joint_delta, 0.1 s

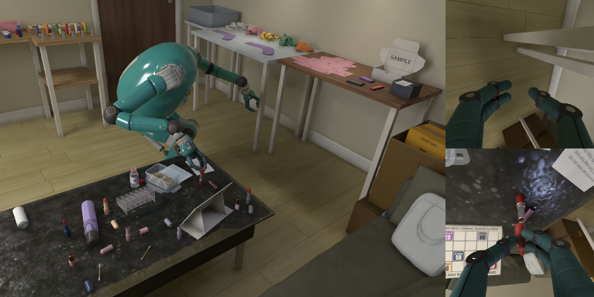R joints -19 37 37 138 33 -50 -57, 333 -507 513, 63 -23 -74, 36 93 2, 8, tips 0 -13 145, 12 11 146, -12 15 147. L joints 40 67 -10 111 -146 72 76, 560 414 457, 47 19 -87, 67 56 48, 27, tips 0 23 145, 12 -21 146, -12 -21 146. Torso joints 157. Base. Camera 549 -1840 1438, -8 85 -51, 99 13 6

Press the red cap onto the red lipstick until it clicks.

R511491482508462487500492t500507497i500496498m500492497 L500500500500500500500501t500501499i500500500m500500500 B500500500
